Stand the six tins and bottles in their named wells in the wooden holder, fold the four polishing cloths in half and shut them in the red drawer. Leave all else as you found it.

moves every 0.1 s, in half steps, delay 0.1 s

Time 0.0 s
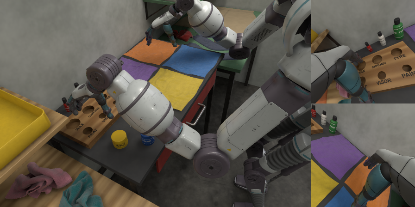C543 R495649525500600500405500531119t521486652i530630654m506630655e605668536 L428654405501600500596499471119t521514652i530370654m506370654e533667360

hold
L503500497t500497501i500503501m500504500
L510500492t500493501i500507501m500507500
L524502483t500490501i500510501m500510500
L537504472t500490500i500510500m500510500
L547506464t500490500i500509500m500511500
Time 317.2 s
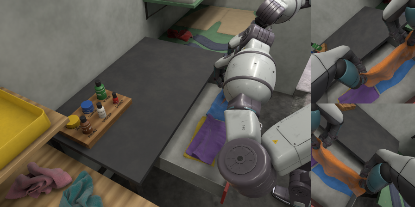C543 R589659481517598494409518537000t522548651i530567654m506567653e684614558 L567660440514598489578482440000t522450652i530432654m506434653e545627322

R531532480 L532532482
R528528483 L526528484
R526528484499500498500 L526528484
R523524487 L524524485
R521522488 L521522488
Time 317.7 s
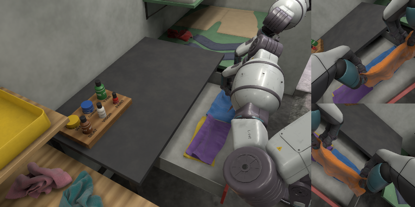C543 R596667477518598493409519537000t522548651i530567654m506567653e688618557 L574667436515598489577481440000t522450652i530432654m506434653e548630318

R519520489 L517520489
R516516490 L516516490
R514514493 L514514493
R512512493 L511514494
R509510495 L509510495
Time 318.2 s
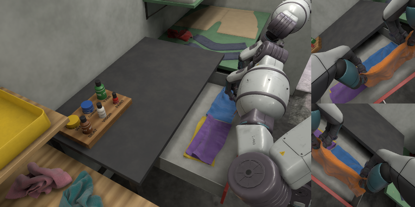C543 R601671475518598493409519537000t522548651i530567654m506567653e691620556 L578672433515598489577481440000t522450652i530432654m506434653e551633316

R507508495 L507508495
R505506496 L508506497
R505506496 L506506498
R506506498 L505506496
hold
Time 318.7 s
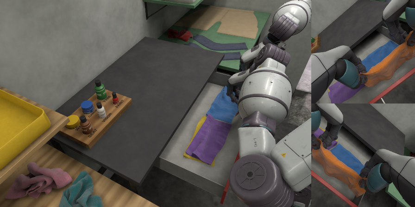C543 R602673474518598493409519537000t522548651i530567654m506567653e691621556 L580673433515598489577481440000t522450652i530432654m506434653e551633316

R502500499
hold
hold
hold
hold
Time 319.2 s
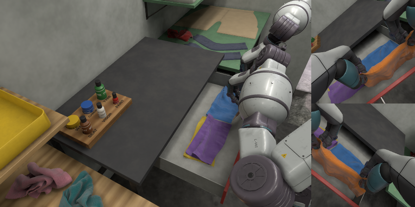C543 R602673474518598493409519537000t522548651i530567654m506567653e692621556 L580674432515598489577481440000t522450652i530432654m506434653e552634315

hold
L501498502
hold
hold
hold
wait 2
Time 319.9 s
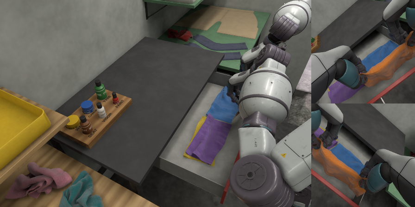C543 R602673474518598493409519537000t522548651i530567654m506567653e692621556 L580673433515598489577481440000t522450652i530432654m506434653e552634315

hold
R500502500 L497502499
R500504500 L497504499
R498508501 L497508499498500501500
R498512501 L499512498
R496516501498500501500 L497516499
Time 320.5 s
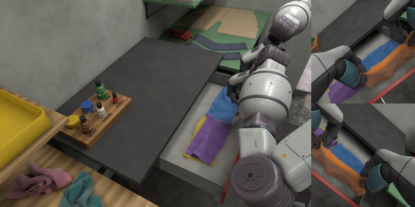C543 R602674474518598493409519537000t522548651i530567654m506567653e692621555 L580674432515598488577481440000t522450652i530432654m506434653e552634315

R496520501 L496520499
R493524505501500502500e504502499 L492522501e503496490
R489526506501500504500e504502499 L488524502503500501500
R484524510502500506500 L484524508504500505500
R483526511502500506500 L480526509504500505500
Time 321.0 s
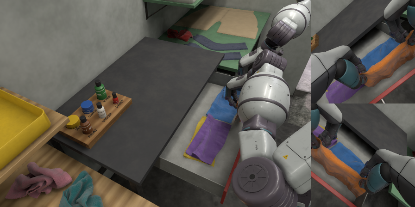C543 R600679475516598493409518537000t522548651i530567654m506567653e693623555 L578680433514598489577482439000t522450652i530432654m506434653e553634313

R479524512502502506500 L479524512504500505500
R479524512502502506500 L476526511504500505500
R479524514503500508500 L479526512504500505500
R479524512503500508500 L479524512505500507500
R479524512503500508500 L479524512505500507500
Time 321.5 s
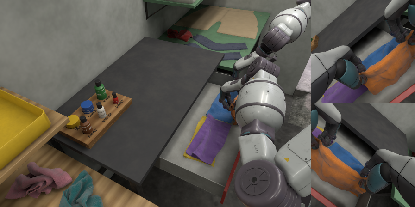C543 R594686478511599495408512538000t522548651i530567654m506567653e694625554 L572687436510599491578487439000t522450652i530432654m506434653e555636313

R479524512503500508500 L479524512505500507500
R479524512503500508500t502517494 L479524512506500504500
R479524514502500506500 L481524511506500504500e501500497
R479522512502500506500 L477522513504500505500
R478522514502500506500e496502499 L475520513504500505500
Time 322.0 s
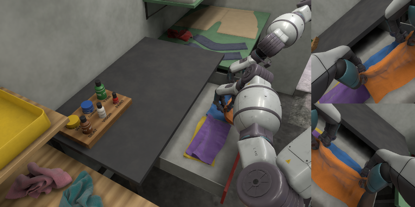C543 R589692481506600497408507538000t522549651i531567654m506567653e694628552 L566693439505600495579493438000t522450652i530432654m506434653e555637312

R475520513502500506500m500495498 L475518513504500505500
R474518516502500506500 L475518513
R475516513t502518493i499484494 L476516515503500503500
R478514514501500504500m501495498 L476514515503500503500
R479512514501500504500i498484494 L479512512503500503500
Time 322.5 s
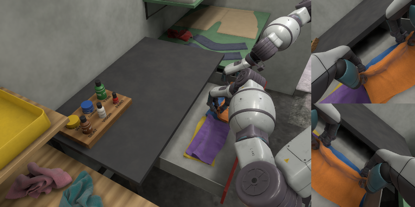C543 R582697485502600499407503538000t522549651i531566654m505566653e692629552 L560698443502600498579497438000t522450652i530432654m506434653e556638314

R483512511501500504500 L483512511
R486510509 L488508507501500502500
R491506505i499484493m500495498 L489506506501500502500
R495502504501500502500 L492504503
R496502501 L496504501
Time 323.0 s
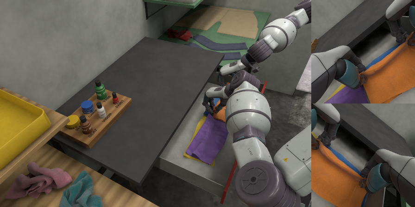C543 R578699487500600500407501538000t521548651i529567655m506566653e691630551 L556700445500600499579499438000t522450652i530432654m506434653e556639315

R498502501
L498500501
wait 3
Rt503515495i500487495m500498499 Lt502485494i499512495m500503498
R498500501t502501499i500501499m500508501 L500500500501500502500t500500498i499498498m500493500
Rt501484501i500519501m500518501 Lt500517501i499484500m500483501
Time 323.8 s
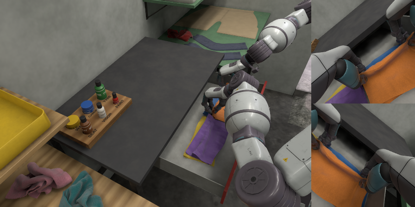C543 R578699487500600500407500538000t521549651i530567655m506568653e691630551 L555700445500600499579500438000t522450651i530432654m506432653e556639315

Rt500478502i500522500m500515500 L500498500t500524502i500483501m500485501
R499498503501500502500t500480502m500515501 L499498503503500501500i500482501m500484501
Rt500490501 L499498503
Rt500497500 L498498501i500496500
R498500501501500502500 L498498501
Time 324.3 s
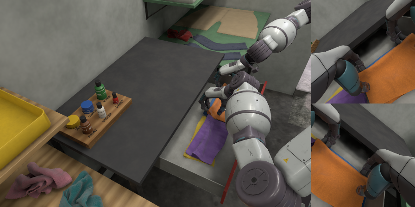C543 R578699488499600500407499538041t522527653i530589655m506588655e692630551 L555700446499600501579501438042t522473653i530411654m506411655e556639314

L499498503501500502500
R498500501 L499500503
R498498501 L499498503503500501500e497494499
R498498501
R498498501501500502500
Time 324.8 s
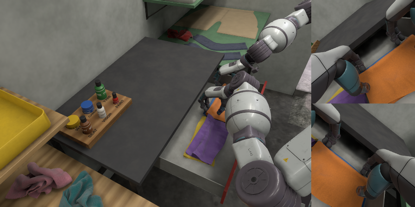C543 R577699488498600501407498538041t521527653i530589655m506589655e692630551 L555699446498600502579503438043t522474653i530411654m506411655e556638314

hold
hold
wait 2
R500496500501500502500 L500496500501500502500
R502490499501500504500 L501490497504500505500
R504480499503500508500 L503480497505500509500
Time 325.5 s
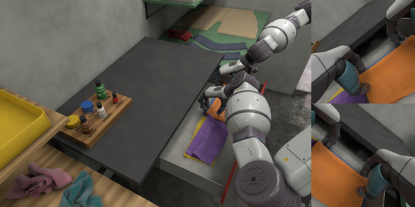C543 R577698488497600501408496538041t521527653i530589655m506589655e692630551 L555699446497600502579504438043t522474653i530411654m506411655e556639314

R507472495506500511500e512494504 L507472495508500510500
R511464494506500511500e512488509 L511464494507500508500
R513462495503500508500 L512460491505500507500
R517460494501500504500 L513460489
R519460493 L513458489
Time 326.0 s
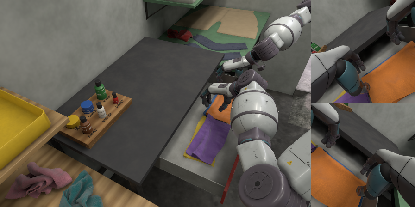C543 R579690487489599504408488538041t521527653i530589655m506589655e696627552 L557690445490599508578513439043t522474653i530411654m506411655e557637310

R517460494 L514460486e491482493
R515462495 L515462488
R511472496 L510472492
R508484497 L507484495
R504492499
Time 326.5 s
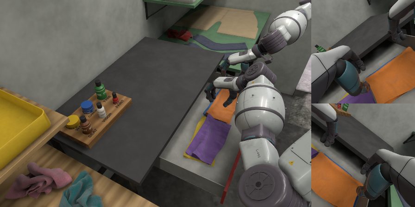C543 R583682486489599505408488538042t521527653i530589655m506589655e697625554 L560682442490599508578513439043t522474653i530411654m506411655e556635309

L502498499
hold
L500500500
Rt500499500i500501500m500502500 Lt500496500i500501500m500502500
Rt500495500i500505500m500505500 L499498498t500495500i500505500m500505500
R500498500t500492500i500508500m500508500 L499496498501500502500
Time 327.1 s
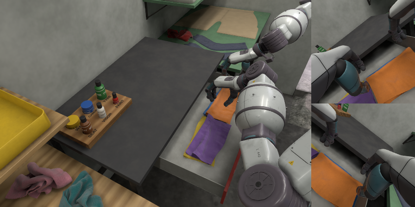C543 R583680486489599505408488538043t521526653i530590655m506590655e697624554 L560681442490599507578512439040t522472653i530412654m506412655e555634309

R500496500t500490500i500510500m500510500 L501494497503500503500t500495499i500503499m500501499
R500496500t500489500i500511500m500511500 L501494497503500503500t500499500i500501500m500501500
R501494502499500498500t500489500i500511500m500511500 L500492494504498505500t500497499i500502500m500502500
R501492502t500489500i500511500m500511500 L500490494505498507500t500493499i500505500m500504500
R501490504t500489500i500510500m500510500 L501486491505498509500t499501500i500500501m500501500
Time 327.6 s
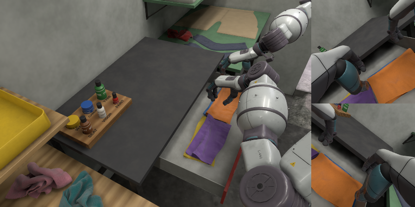C543 R583679486490599504408489538075t521511653i530606655m505606655e697624554 L560679441487599510578517440030t522467653i530417654m506416654e556634307

R501490504499500498500t500489500i500510500m500510500 L501482491507498508500i500498500m500499500
R500486506t500489500i500510500m500511500 L502480489508498510500
R499484504499500498500t500489500m500511500 L502480487509498514500i500499500
R502484506499500498500t500489499i500510499m500511499 L501476485512498515500
R502484506499498496500t500492499i500509499m500509500e497482510 L501474485512496515500e508494476
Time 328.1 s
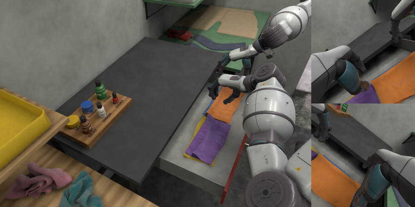C543 R583676487491600504408490538110t521492653i530621655m505623655e697622555 L560674439477596517577528443032t521468653i530416655m506416654e559634302

R502480506e497480510 L502474482512496517500
R502478506499500496500 L504478482513496519500
R502478506 L508486480513496519500
R501478508499500496500 L512494481513496519500
R502480510 L512500479512496521500
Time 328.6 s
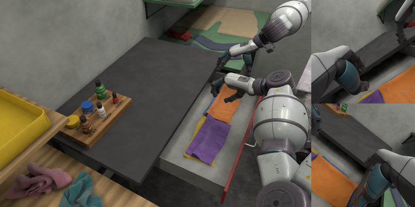C543 R584671488493600503407493537119t521487652i530630654m505631655e697618557 L560668434462589526573546450032t521468653i530416655m506416654e564634295

R500480511499500496500 L512504479512496521500
R502482510 L512504479514496521500
R501482515499500496500 L514502480514496521500e525508480
R500482517 L514502480514496521500e522508484
R498482518499500498500 L512502481512496521500
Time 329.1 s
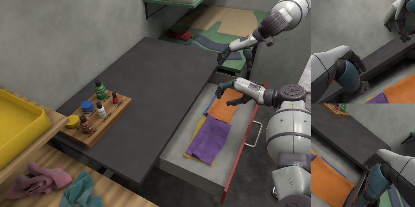C543 R585666491496600502407496537119t521487652i530630654m505631655e698614559 L563667429446577535564564458032t521468653i530416655m506416654e571636290

R500486517499500498500 L512504479511496519500
R500486517499500496500 L512502479511496519500
R500486517 L514504480513496519500
R500484517499500498500 L516504479513496519500
R500484519499500498500 L528506473509498514500
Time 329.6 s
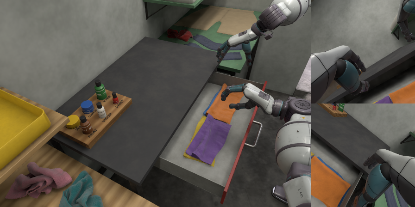C543 R584662496498600501407498537119t521487652i530630654m505631655e699610560 L566667424433562540553579469032t521468653i530416655m506416654e577639286

R499486520 L542508468505498509500e522504484
R498488518499500498500 L551510465503500508500e521502482
R498488518499500498500 L552512462502500506500e523502481
R497488520 L554514461501500504500e527502480
R497488522 L556512461503500503500e527502482
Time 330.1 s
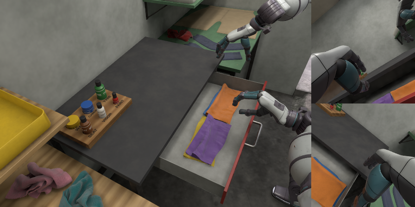C543 R584659501500600500407500537119t521487652i530630654m505631655e701607562 L577669415428555542547584472032t521468653i530416655m506416654e583640281

R497490522 L557512463501500504500
R497492520 L555512463501500504500
R495492521 L555514463501500504500
R497494520 L554516461503500503500
R497494522e508482504 L546524469503498503500e523508492
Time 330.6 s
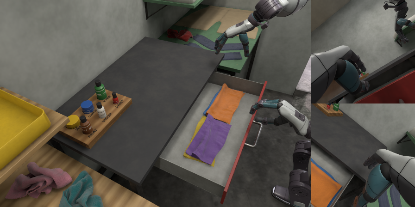C543 R583656506500600500407500537119t521487652i530630654m505631655e703604562 L590671407426552544545586474032t521468653i530416655m506416654e589640276

R497492522 L534536477501498504500e517512500
R495492521 L521548486502500506500e513516508
R496496518 L514556491501500504500e512520509
R497496516 L507554495
R497496516 L506548498501500502500
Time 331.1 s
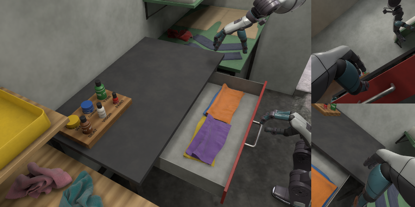C543 R582655511500600500407500537119t521487652i530630654m505631655e705601563 L599681401424548545541588476032t521468653i530416655m506416654e594643276

R498496513 L502540499
R500498513 L500536500
R500500511 L498530501
R499500509 L498524501
R499500504 L498520501
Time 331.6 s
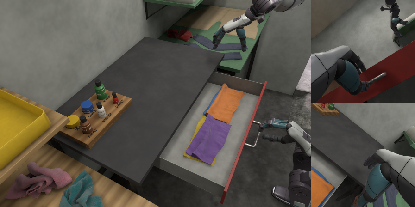C543 R582654515500600500407500537119t521487652i530630654m505631655e707600563 L599692401424547545540588476032t521468653i530416655m506416654e596647279

R499498504 L500514500
L500512500
R499500503 L500508500
hold
L500502500
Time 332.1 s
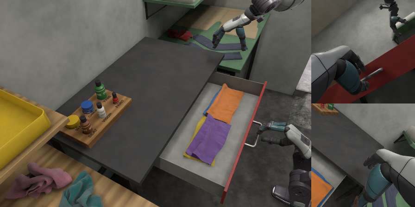C543 R582654515500600500407500537119t521487652i530630654m505631655e707599563 L599695401424547545540588476032t521468653i530416655m506416654e597648279

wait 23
L496500501
L492502503
L488506507
L486508509e491504512
L484508510500498500500
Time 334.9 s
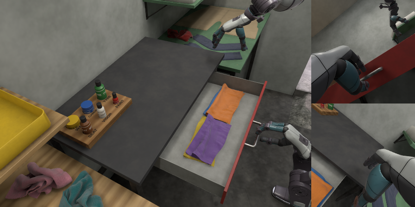C543 R582654515500600500407500537119t521487652i530630654m505631655e707599563 L598696402424547545540588476032t521468653i530416655m506416654e596648280

L486510509
L488508509
L491504505
hold
hold
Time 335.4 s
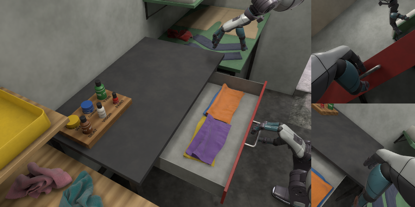C543 R582654515500600500407500537119t521487652i530630654m505631655e707599563 L594698404423547544541588477032t521468653i530416655m506416654e595649282

hold
Lt500497500i500504500m500503500
Lt500495500i500506500m500505500
Li500506500
Lt500496500i500506500m500505500
Lt500497500i500506500m500505500
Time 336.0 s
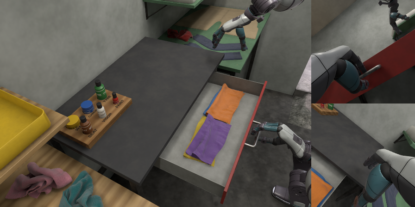C543 R582654515500600500407500537119t521487652i530630654m505631655e707599563 L594698404423547544541588477021t521463653i530423655m506421654e595649282

Lt500497500i500506500m500505500
Lt500497500i500506500m500505500
Lt500496500i500506500m500505500
Lt500496500i500506499m500505500
Lt500496500i500506499m500505500
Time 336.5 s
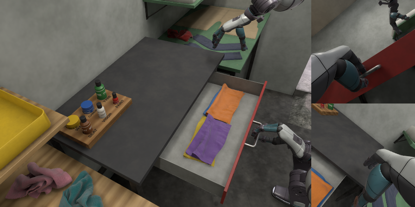C543 R582654515500600500407500537119t521487652i530630654m505631655e707599563 L594698404423547544541588477007t521458653i530432655m506429654e595649282

Lt500496500i500501500m500505500
Lt499500500i500501500m500500499
Lt501492497i500507497m500502498
Lt502482493i499514494m500505497
Lt503475490i499518492m501508496
hold
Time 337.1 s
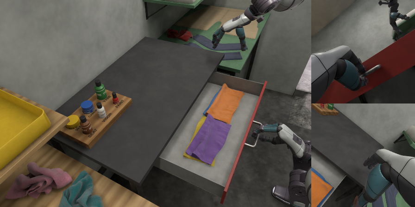C543 R582654515500600500407500537119t521487652i530630654m505631655e707599563 L594698404423547544541588477000t522454652i530435654m506434653e595649282

Lm500506497
Lt502478492
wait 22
Li499517492m501505498
hold
hold
hold
L504498499
hold
hold
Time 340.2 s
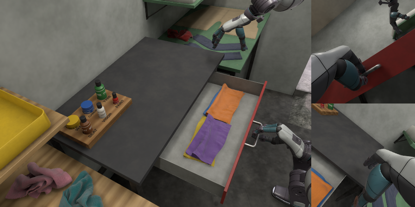C543 R582654515500600500407500537119t521487652i530630654m505631655e707599563 L594698404423547544541588477000t522453652i531435654m506435653e595649282

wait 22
Lt503478491i499515493m500505497
L501498502
L499498503
L497496503500502500500
L493496505
L488494509
L483494511
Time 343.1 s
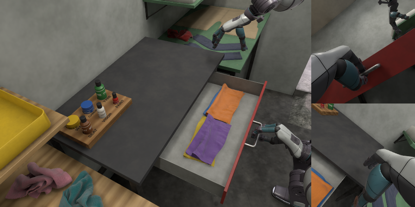C543 R582654515500600500407500537119t521487652i530630654m505631655e707599563 L593699405424547545541588476000t522452651i531439652m506439651e594649282

L479494514i498512495
R501500502 L474494516t503479492m500501500
L469494520
R500500500 L502500499
hold
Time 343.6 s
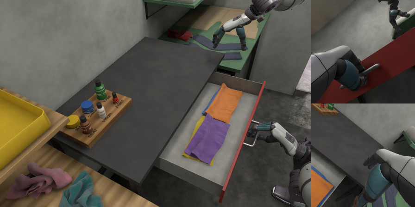C543 R582653515500600500407500537119t521487652i530630654m505631655e708599563 L589699407423546545540589477000t521452651i529440652m506440650e593650283

Lt504478492
Li500513494m500501500
Lt504478492
R500500500
hold
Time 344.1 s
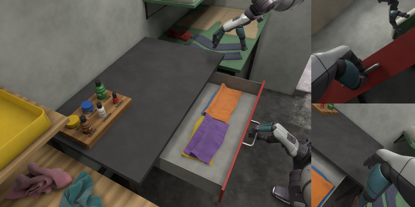C543 R582654515500600500407500537119t521487652i530630654m505631655e707599563 L590699406424547545540588477000t521451651i532440653m506440651e594650283

L498498501m500502499
L497498503i497513494
L493498505
L489498506
L488498507t504478491i499514494
L488498507
